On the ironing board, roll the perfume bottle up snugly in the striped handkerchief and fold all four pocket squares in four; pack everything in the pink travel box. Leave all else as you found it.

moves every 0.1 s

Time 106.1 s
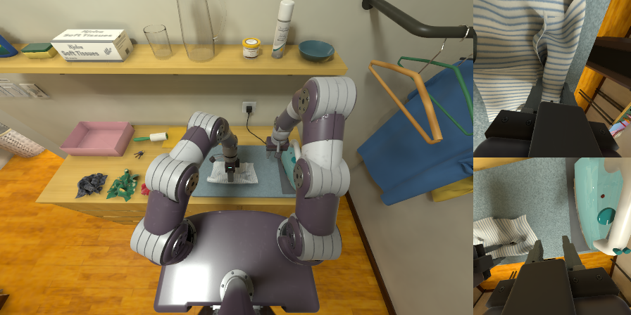C558 R543669358500600500600500499040e545554319 L491697340500593463499463407036e477585327 E500557

L500498497493500500500
L500499498493500500500
Re501501501 L499499498493500500500e501508512
Re501501501 L499499498495500500500e502503514
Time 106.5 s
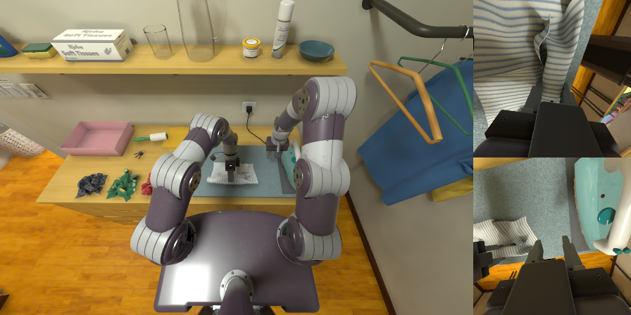C558 R543669358500600500600500499040e545554319 L491697340499588453499453412036e477589331 E500557

Re501501501 L499500498497499500500e502501511
Le501501505
L499499498499500500500
hold
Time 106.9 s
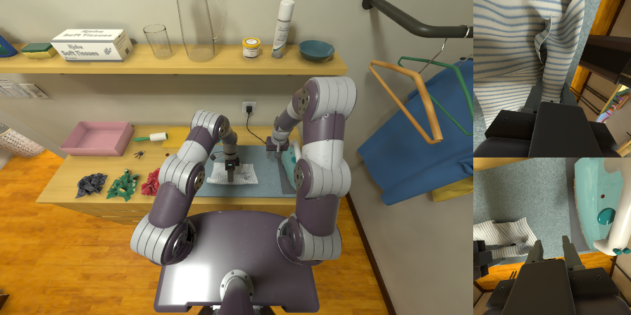C558 R543669358500600500600500499040e545554318 L491697340500587450500450413036e477589333 E500557

hold
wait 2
L500500501501500500515
L500501504503500500511
L500500506504501500500
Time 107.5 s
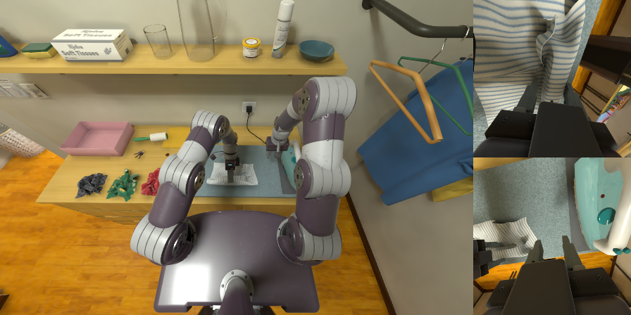C558 R543669358500600500600500499040e545554318 L491697341500587452500452413047e478589333 E500557

L499499508504501500504
L499498508504500500500
L500498508504499500508
L500498507504500500500
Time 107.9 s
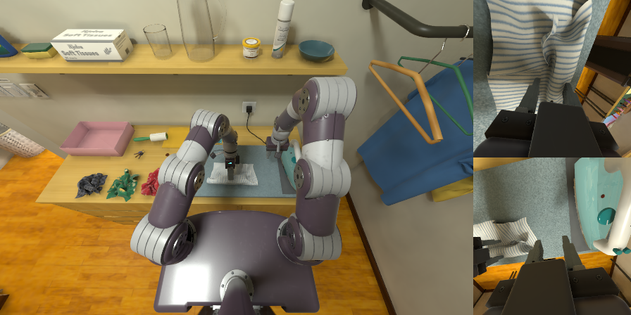C558 R543669358500600500600500499040e545554318 L491697344500590457500457410047e477588333 E500557

L499497507504500500512
L499498507504500500500
L500499508505500500504
L500499508505500500500
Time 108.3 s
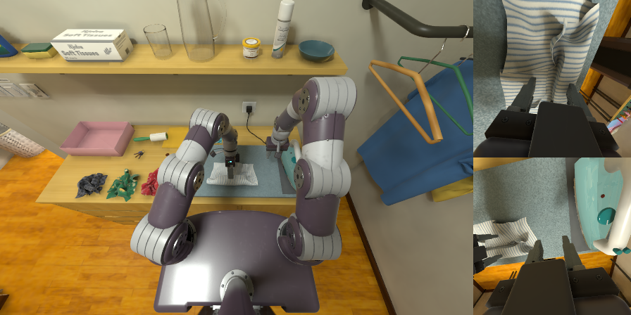C558 R543669358500600500600500499040e545554318 L491697348500593462499462407063e477586333 E500557

L499499506504500500500
L499499503
L500499501501500500500
hold
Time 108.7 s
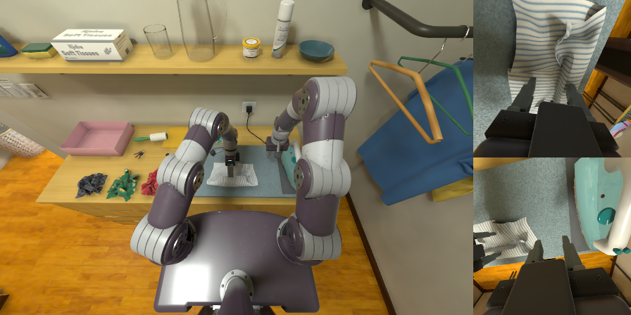C558 R543669358500600500600500499040e545554318 L491697350500594465499465406063e477586332 E500557

hold
hold
hold
R495500500500500500504 L497491501504495501481
R491501502 L496482504507491502500
